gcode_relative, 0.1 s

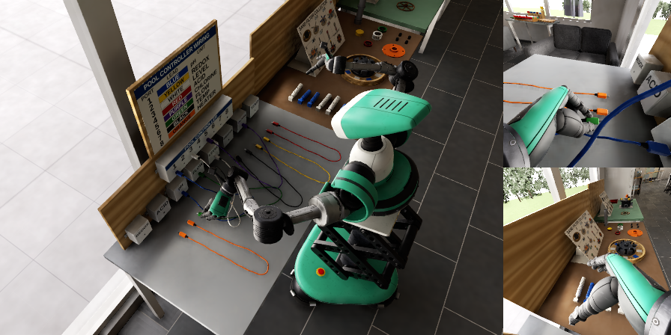R 495 -399 264, 70 1 -71, 1 -100 0, 96, tips 15 -12 123, 21 106 124, 4 106 125, -13 107 122, -28 104 102. L 558 425 44, 57 30 -77, 47 -88 0, 2, tips 10 -31 126, 16 -53 126, 6 -44 64, -10 -41 57, -21 -41 52. Base. Camera -14 975 1353, 32 -52 -79, -85 -52 0

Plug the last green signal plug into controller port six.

T2 G91 G1 X0.0 Y-0.1 Z4.3 A0.0 B0.0 C0.0 S0.0
T2 M100 (index) 0.2 1.2 0.4
T2 M100 (little) -0.4 -1.0 -1.0
